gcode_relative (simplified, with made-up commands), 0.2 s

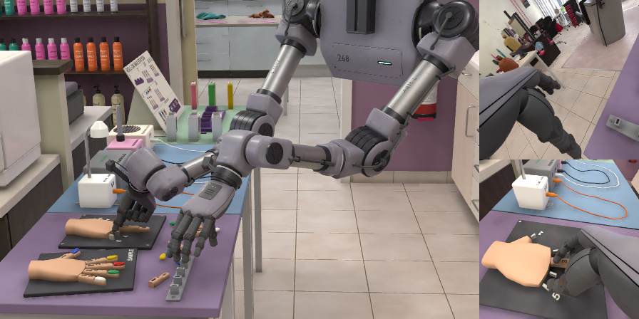R 565 -395 39, 41 -31 -86, -84 -50 -21, 17, tips 15 24 125, 22 69 126, 5 43 74, -11 40 66, -27 38 59. L 677 18 139, 14 -4 -99, -98 -11 -14, 96, tips 15 12 123, 26 -105 124, 5 -106 125, -16 -106 122, -40 -102 103. Base. Camera 1547 1029 739, -67 -68 -30, -70 71 -2

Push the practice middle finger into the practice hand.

T1 G91 G1 X-1.5 Y0.5 Z14.9 A0.0 B0.0 C0.0 S27.6
